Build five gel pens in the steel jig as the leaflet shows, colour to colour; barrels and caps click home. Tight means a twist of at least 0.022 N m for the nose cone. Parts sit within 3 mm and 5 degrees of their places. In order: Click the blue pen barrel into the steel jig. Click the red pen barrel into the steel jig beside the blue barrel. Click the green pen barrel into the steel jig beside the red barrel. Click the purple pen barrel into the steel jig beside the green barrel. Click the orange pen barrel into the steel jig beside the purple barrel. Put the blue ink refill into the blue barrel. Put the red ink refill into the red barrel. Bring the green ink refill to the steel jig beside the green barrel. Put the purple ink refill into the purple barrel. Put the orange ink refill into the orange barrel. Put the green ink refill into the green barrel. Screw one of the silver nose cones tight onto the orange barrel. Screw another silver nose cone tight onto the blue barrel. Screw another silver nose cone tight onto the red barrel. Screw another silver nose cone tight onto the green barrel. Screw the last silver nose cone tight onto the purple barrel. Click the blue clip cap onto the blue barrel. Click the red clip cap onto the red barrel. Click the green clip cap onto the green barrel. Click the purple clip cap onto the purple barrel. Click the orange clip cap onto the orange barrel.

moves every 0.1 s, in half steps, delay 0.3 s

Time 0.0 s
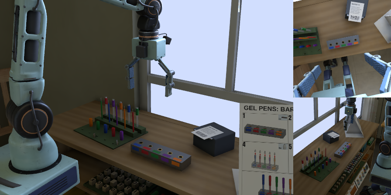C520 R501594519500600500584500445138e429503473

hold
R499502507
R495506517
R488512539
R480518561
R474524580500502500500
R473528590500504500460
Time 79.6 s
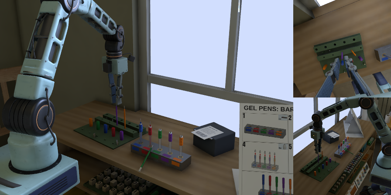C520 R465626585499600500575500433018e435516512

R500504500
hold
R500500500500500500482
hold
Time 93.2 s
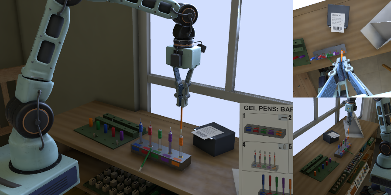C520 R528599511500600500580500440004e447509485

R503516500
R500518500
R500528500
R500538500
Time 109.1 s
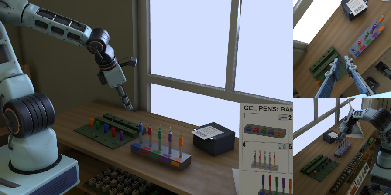C520 R478615544527592529530521407020e378523509

R481576512485546530500e546542568
R492578506491534521500e545536557
R497572503495520514500e537532543
R500554500499510507500
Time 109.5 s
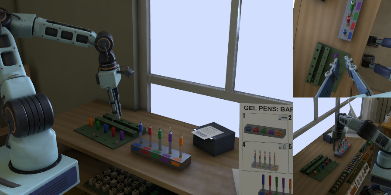C520 R469628549509600505485506401020e378538527

R501534499
R500514500
hold
hold
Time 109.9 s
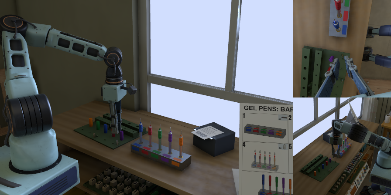C520 R468642550500600500471500404020e386545537

R500510500
R499524499
R499542499
R500552500
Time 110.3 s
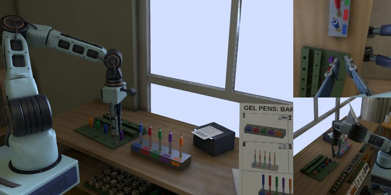C520 R468643550500600500471500404020e386546537

R500544500
R500528500
R500512500
hold
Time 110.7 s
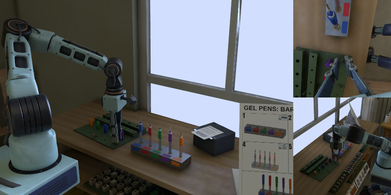C520 R468652549500600500471500404020e387549539

hold
R500500500500500500480
hold
hold
hold
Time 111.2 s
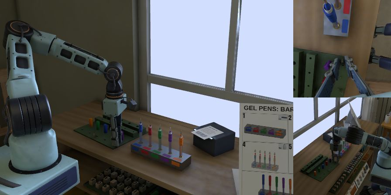C520 R468655549500600500471500404020e388550541

hold
hold
hold
hold
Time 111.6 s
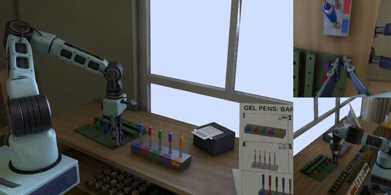C520 R468655549500600500471500404010e388550541

R500492500
R500482500
R500466500
R500450500
R500436500e488478481
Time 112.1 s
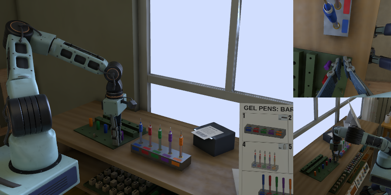C520 R468654549500600500471500404010e388550540

R500434500
R500448500
R500468500
R500486500
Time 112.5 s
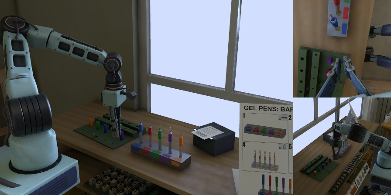C520 R468644549500600501471501404010e386546537

hold
hold
hold
R500488500
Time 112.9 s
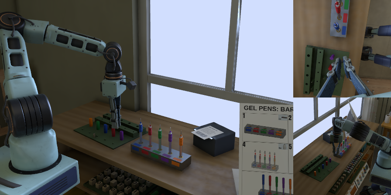C520 R468636549500600500471500404010e385543534

R501470499
R503446494
R507430490e498478482
R511420483e504474482
R518420475e511472483
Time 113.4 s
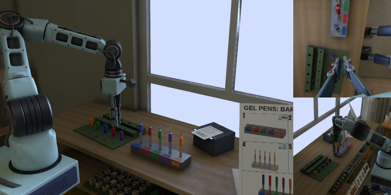C520 R468633549500600500471500404010e385541533

R530426465
R540436455
R545448449
R545456449
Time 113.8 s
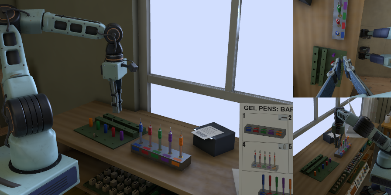C520 R471616546500600501471501404010e385535529

R534470461e528486496
R521482475
R510492490
hold
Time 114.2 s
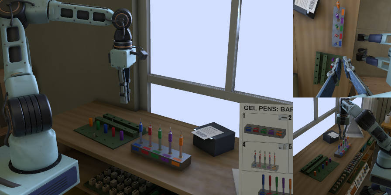C520 R480604536500600501471501404010e393528525

hold
hold
hold
R501504496500494500500
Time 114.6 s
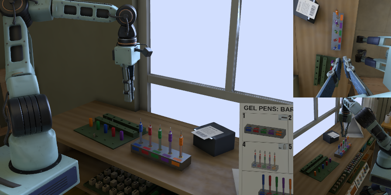C520 R483602532500600500471500404010e396527525

R503512491500486500500
R504520487500476500500e508480480
R504526484500466500500e510470469
R502528483500456500500e514462459
